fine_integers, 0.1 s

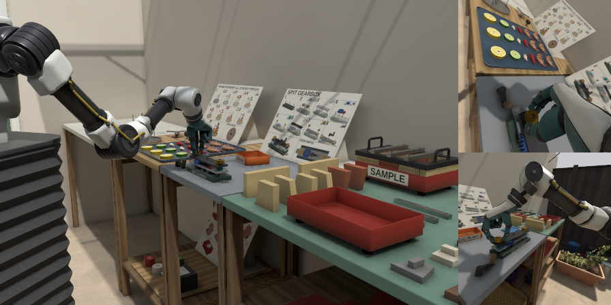R 614 -298 73, 0 0 -100, 99 13 0, 24, tips 15 27 125, 24 65 126, 6 66 126, -10 40 66, -21 39 59. Base. Camera -783 -1009 386, 90 38 -20, 38 -92 -1
61366,-29824,7275,20684,23641,31,2370,1478,2702,12480,2356,6545,12570,593,6598,12626,-963,4044,6553,-2131,3894,5937,0,0,0

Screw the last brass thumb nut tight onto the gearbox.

61385,-29848,7176,21406,23009,30,790,1628,4182,12024,2303,6035,12365,593,5973,12265,-963,4044,6410,-2131,3894,5787,23,-9,-5
